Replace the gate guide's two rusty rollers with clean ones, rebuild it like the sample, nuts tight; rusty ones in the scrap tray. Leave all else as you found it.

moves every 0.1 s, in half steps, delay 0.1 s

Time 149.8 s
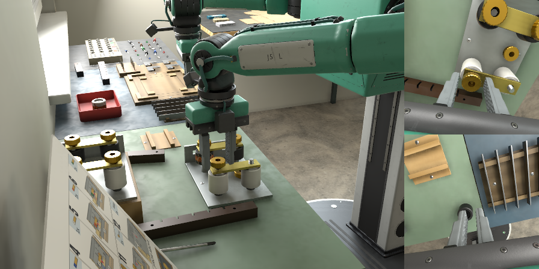C524 R489592542501600500482500598015e481542634 L505601447500600500588500547040e583529400

L501496502500382500500
L502498501500380500500e495496503
L502498501500382500500
L502498501500382500500e494490505
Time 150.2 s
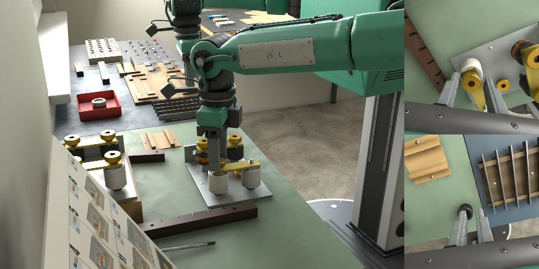C524 R489592542501600500482500598015e481542634 L505601447500600500518500598040e583527401

L502498501499384502500
L500498500499382502500e497492503
L502498501500380500500
L501498502500382500500e494490505
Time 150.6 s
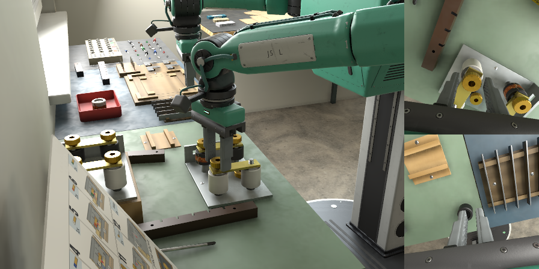C524 R489592542501600500482500598015e481542634 L505601447500600500434500575040e583525401

L501498502500382500500
L502498501500382500500e497490503
L502498501499392502500
L502498501499432502500
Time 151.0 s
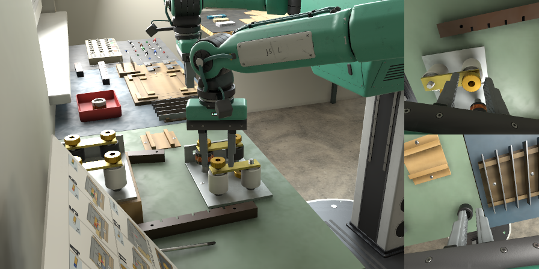C524 R489592542501600500482500598015e481542634 L505601447501600500400501496040e582523402

L501498502500476500500
hold
hold
L502498501500550500481e498500501
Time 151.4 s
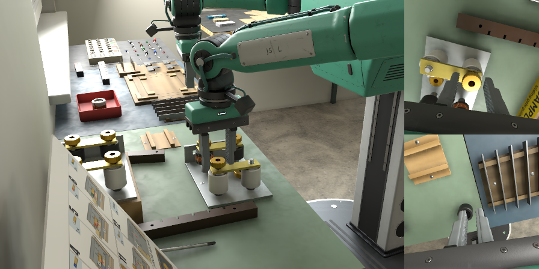C524 R489592542501600500482500598015e481542634 L505601447500600500406500465040e582522402

L502498501500600500500
L502498501500618500500
L502498501500618500500e499510498
L502498501500618500500
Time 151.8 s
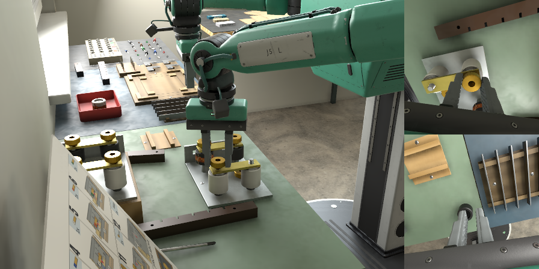C524 R489592542501600500482500598015e481542634 L505601447500600500403500524029e583524402

L502498501500618500500e498508499
L502498501500618500500
L502498501500618500500e496508501
L502498501500620500500
